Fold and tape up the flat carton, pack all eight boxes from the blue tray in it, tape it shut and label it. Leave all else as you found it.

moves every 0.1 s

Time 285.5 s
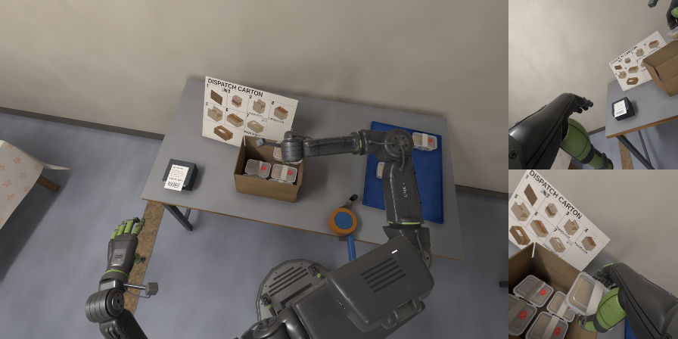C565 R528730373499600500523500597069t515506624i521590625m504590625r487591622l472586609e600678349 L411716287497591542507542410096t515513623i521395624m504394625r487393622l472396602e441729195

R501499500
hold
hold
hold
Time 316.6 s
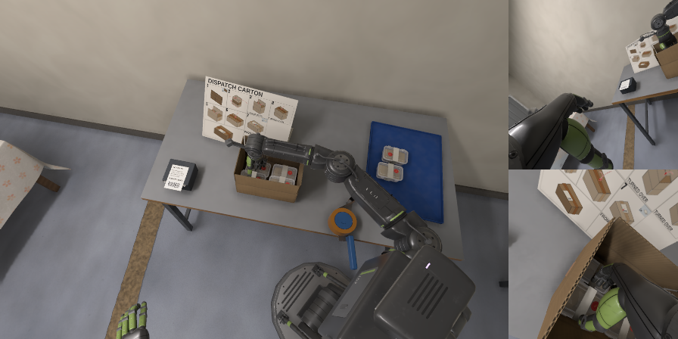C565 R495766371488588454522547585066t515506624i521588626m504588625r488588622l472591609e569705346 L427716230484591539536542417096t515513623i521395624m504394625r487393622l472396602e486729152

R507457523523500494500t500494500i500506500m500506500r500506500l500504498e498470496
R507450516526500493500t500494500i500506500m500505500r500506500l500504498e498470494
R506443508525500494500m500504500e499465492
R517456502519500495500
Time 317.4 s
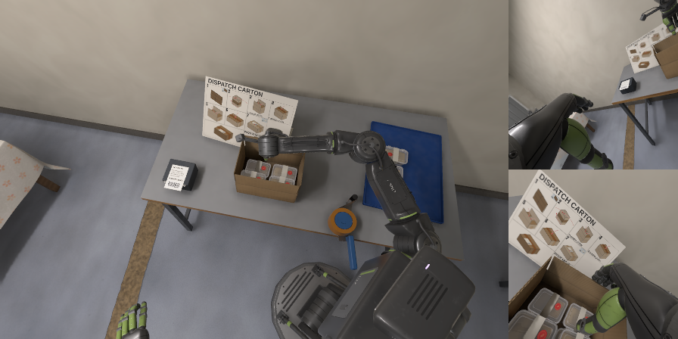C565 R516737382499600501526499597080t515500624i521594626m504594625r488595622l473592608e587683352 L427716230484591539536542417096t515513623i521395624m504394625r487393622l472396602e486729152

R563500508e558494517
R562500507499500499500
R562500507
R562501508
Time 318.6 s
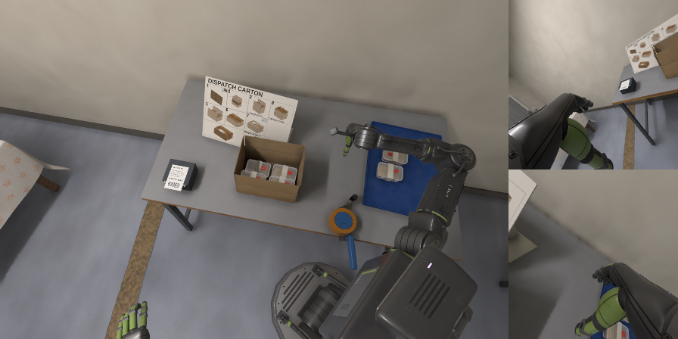C565 R595745392499600499526501596090t515495624i521600626m504599625r488600622l472600605e663703348 L427716230484591539536542417096t515513623i521395624m504394625r487393622l472396602e486729152

R558518507500501499500
R558519507e534540464
R558519508
R558519508
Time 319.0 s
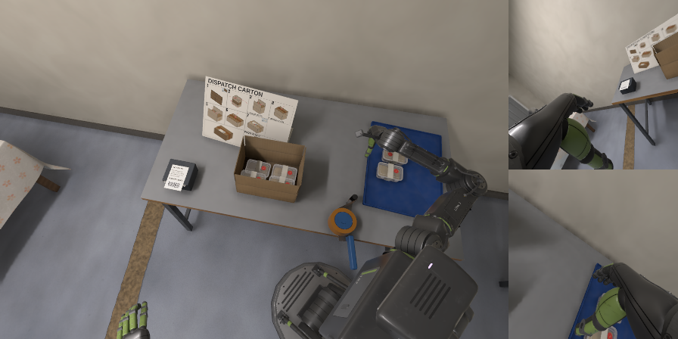C565 R620753396500600499527501596090t515495624i521600626m504599625r488600622l472600605e678720332 L428716230484591539536542417096t515513623i521395624m504394625r487393622l472396602e486729152

R559519507
R559519507501501500500e516524463
R558519508e512521467
R557519508e509515471
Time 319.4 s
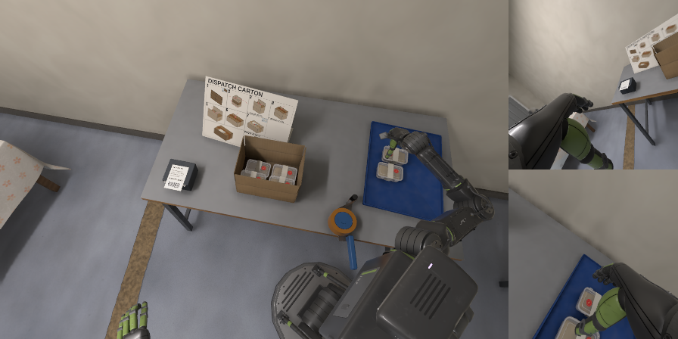C565 R646762399499600500528501596090t515495624i521600626m504599625r488600622l472600605e686731316 L428716230483591539536542417096t515513623i521395624m504394625r487393622l472396602e485729152

R554517507e507510476
R533511504
R511504501
hold
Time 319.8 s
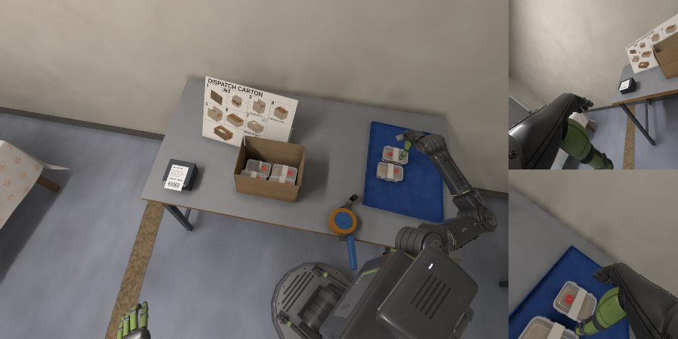C565 R661767401499600500528500596090t515495624i521600626m504599625r488600622l472600605e687734309 L428715230483591539536542417096t515513623i521395624m504394625r487393622l472396602e485729152

R498499500500501499500
R499499500
hold
hold
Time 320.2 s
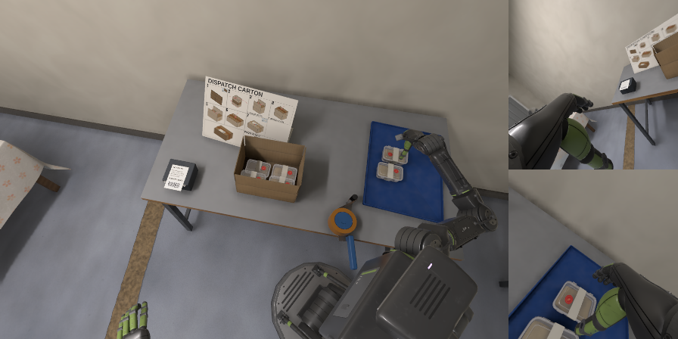C565 R661767401500600500528500596090t515495624i521600626m504599625r488600622l472600605e687733309 L428715230483591539536542417096t515513623i521395624m504394625r487393622l472396602e485729152

hold
R498499500
R497500501
hold
R499499500
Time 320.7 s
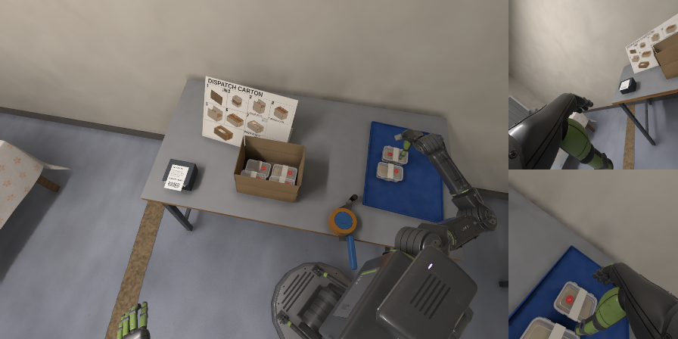C565 R660767401500600500528500596090t515495624i521600626m504599625r488600622l472600605e687733310 L428715230483591539536542417096t515513623i521395624m504394625r487393622l472396602e485729152

hold
hold
hold
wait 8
R498518501t500501500i500499500r500498500l500498501
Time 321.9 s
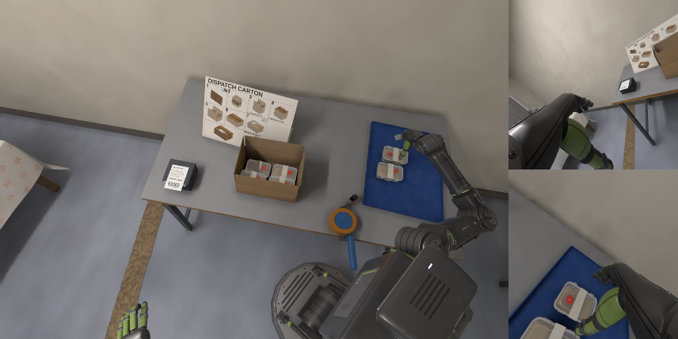C565 R660767401500600500528500596090t515495624i521600626m504599625r488600622l472600605e687733310 L428715230483591539536542417096t515513623i521395624m504394625r487393622l472396602e485729152

R497535502t500506501i500497500m500498500e498507497
R498535502t500502500e497509497
R499528501t500507501i500497501m500497500
R499522500t500498500i500501500m500499500
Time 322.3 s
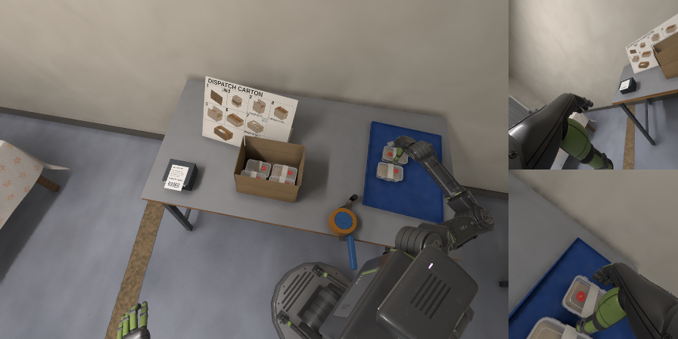C565 R660782401500600500529500596082t515500625i521596626m504596625r488598622l472598606e687736309 L428715230483591539536542417096t515513623i521395624m504394625r487393622l472396602e486729152

R499517500t500503499i500495499m500494500r500495500l500495502
R500514499t501508499i500491499m500488500r500489500l500490504
Ri500490500m500488500r500489500
Rt503512500m500495500r500490500l500491501
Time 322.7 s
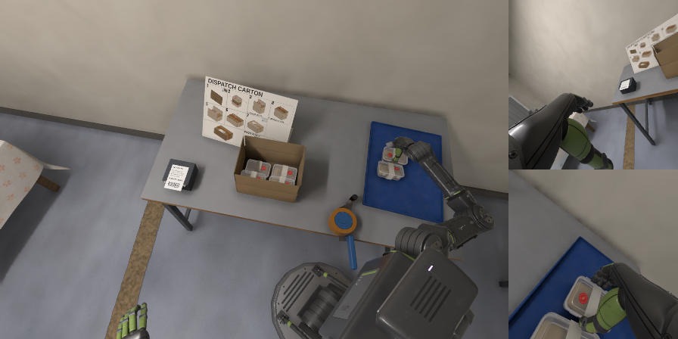C565 R659783402500600499528501596068t513504624i521588625m504587625r488587622l472589609e686736310 L427716229484591539536542417096t515513623i521395624m504394625r487393622l472396602e486729152

Rt502502500i500499500m500499500
Rt502510501i500496500m500498500
Rr500499500
hold
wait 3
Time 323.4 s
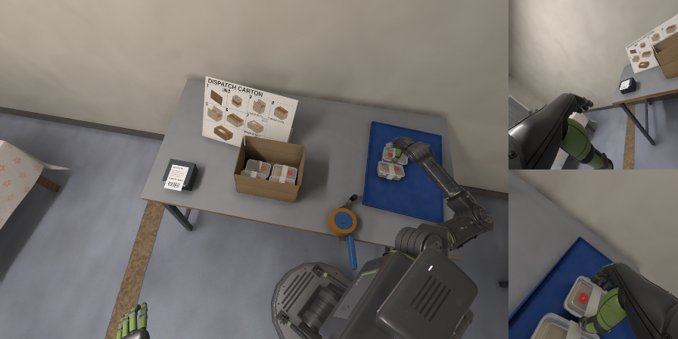C565 R659783402500600500528500596068t513505624i521588625m504588625r488585622l472584609e686736309 L428716229483591539536542417096t515513623i521395624m504394625r487393622l472396602e486729152

hold
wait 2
R502506499
R502504499
R502503503
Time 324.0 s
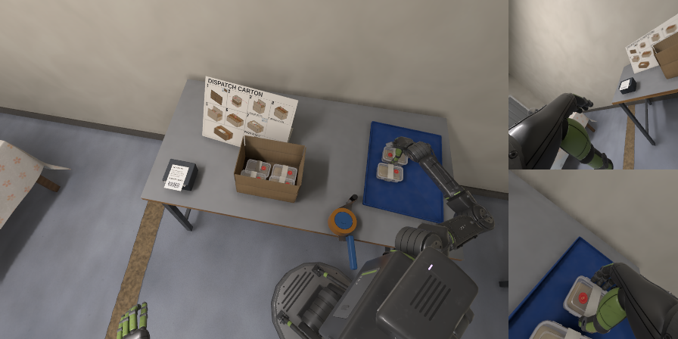C565 R659783402500600499528501596068t514505624i521588625m504588625r488585622l472584609e686736309 L428716230483591539536542417096t515513623i521395624m504394625r487393622l472396602e486729152

R503503506
R504504509
R504504509
R503504506
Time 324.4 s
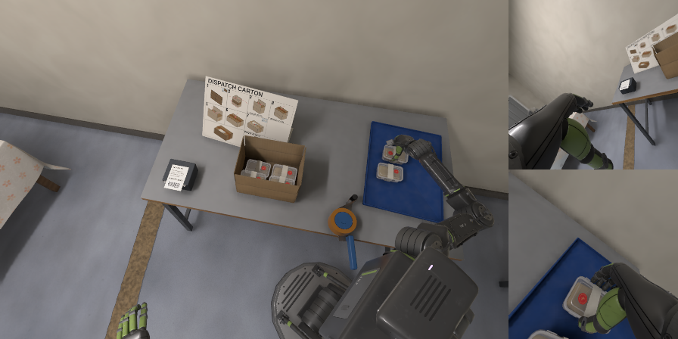C565 R660783405500600499528501596068t514504624i521587625m504587625r488584622l472584609e686735311 L428716230483591539536542417096t515513623i521395624m504394625r487393622l472396602e486729152

hold
R501504502
hold
hold
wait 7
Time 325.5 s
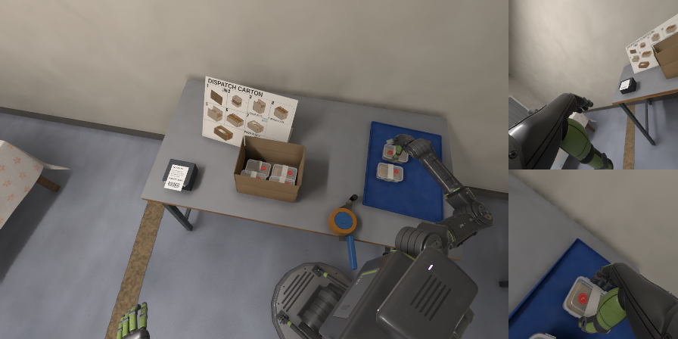C565 R660783405500600500528500596067t513504624i521587625m504587625r488584622l472584609e686735312 L428716230483591539536542417096t515513623i521395624m504394625r487393622l472396602e486729152

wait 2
R501501500e499504498
R501499500t501508500i500498500
Rt500502500i500499500m500499500
Rt500497500i500501500m500501500r500501500l500501500
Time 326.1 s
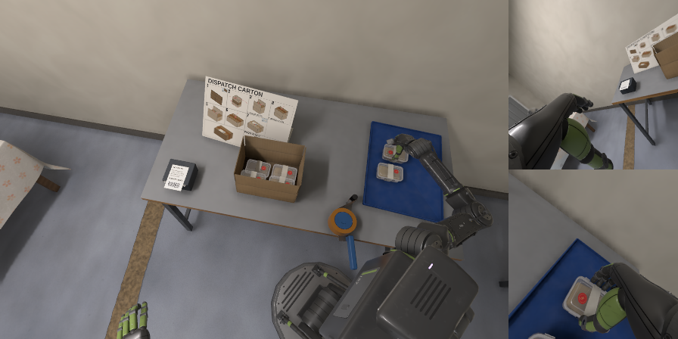C565 R661782405500600500528500596066t514506624i521587625m504587625r488584622l472584609e686735312 L428715230483591539536542417096t515513623i521395624m504394625r487393622l472396602e486729152

R500500500t500495500i500504500m500504500r500504500l500504500
Rt500493500i500506500m500506500r500506500l500505500
Rt500487499i500511500m500512500r500514500l500513496
Rt501487499i500510500r500513500
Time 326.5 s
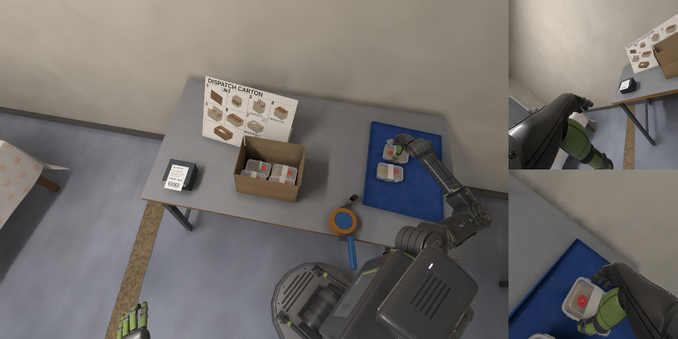C565 R661783405500600500529500596081t514498624i521594626m504594625r488592622l472591608e686735312 L428715230483591539536542417096t515513623i521395624m504394625r487393622l472396602e486729152

Rl501507497
Rt501500501
hold
Rt500504501
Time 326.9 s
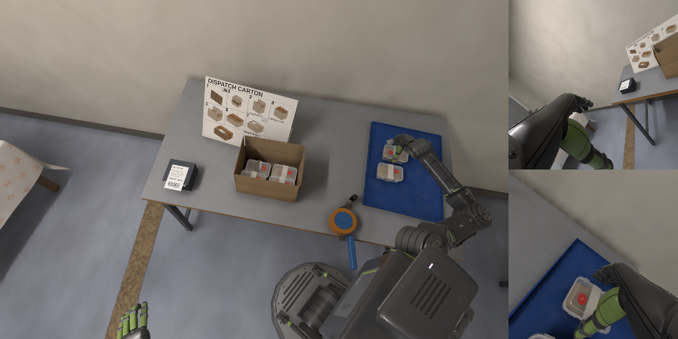C565 R661783405500600500529500596094t515491624i521601625m504600625r488601622l473598605e686735311 L428715230483591539536542417096t515513623i521395624m504394625r487393622l472396602e486729152

R499500497
R499502494
R499505496
R499508498
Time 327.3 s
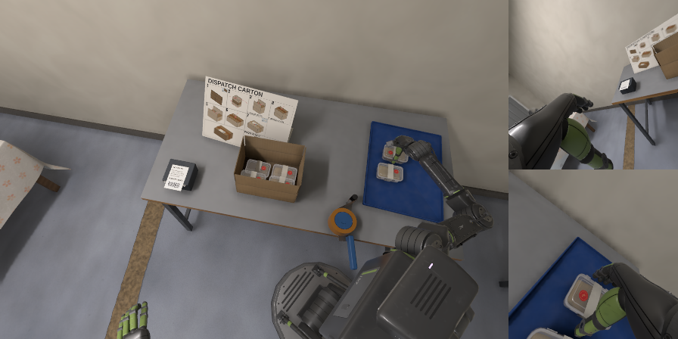C565 R660784404500600500529500596092t515493624i521601625m504600625r488601622l473598605e686736310 L428715230483591539536542417096t515513623i521395624m504394625r487393622l472396602e486729152

R499506500
hold
hold
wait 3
Rt500511500i500489500m500489500r500491499l499486504
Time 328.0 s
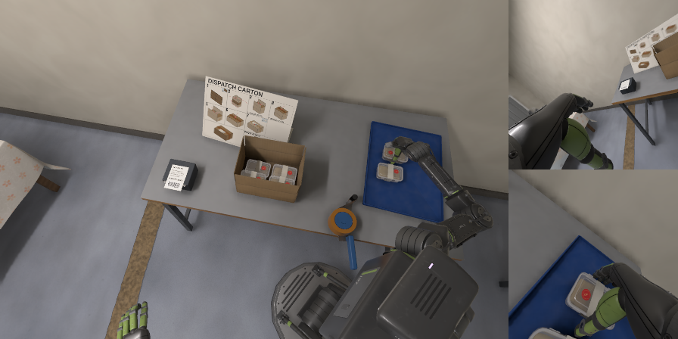C565 R660785404500600500529500596092t515493624i521601625m504600625r488601622l473598605e686736310 L428715230483591539536542417096t515513623i521395624m504394625r487393622l472396602e486729152

Rt500512500i500488500m500488500r500490499
Rt500511500i500490500m500488500r500489500l500489503
Rt500510500i500491500m500495500r500489500
Rt500506500i500498500m500499500r500495500l500502500
